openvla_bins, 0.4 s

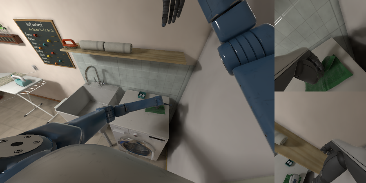R 167 -408 535, 0 75 66, 34 -62 70, 136, tips 21 -16 175, 30 148 177, 6 149 178, -18 150 173, -40 147 146. L 218 177 1043, -1 73 68, -15 68 -72, 0, tips 23 -63 173, 30 -81 178, 6 -78 177, -18 -75 173, -39 -77 155. Camera 868, 0 -75 -67

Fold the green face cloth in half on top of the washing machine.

128 128 128 128 128 128 255 128 128 128 128 128 128 128 128 128 128 128 128 128 128 128 128 127 129 128 128 128 0 128 127 127 128 129 128 128 129 128 128 128 128 128 129 128
